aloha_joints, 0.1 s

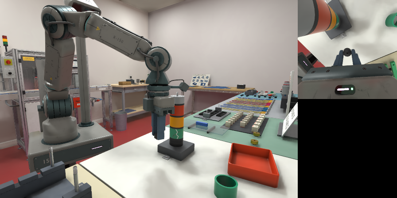R joints 3 30 38 95 -21 63 -37, 530 217 101, -1 -1 -100, 98 -19 0, 26. Torso joints 452. Camera 903 -83 286, -80 57 -16, 58 81 -1
[0.049, 0.529, 0.668, 1.652, -0.362, 1.095, -0.651, 0.23, 0.452]

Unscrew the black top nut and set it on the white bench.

[-0.009, 0.535, 0.545, 1.702, -0.318, 1.002, -0.271, 0.00, 0.452]
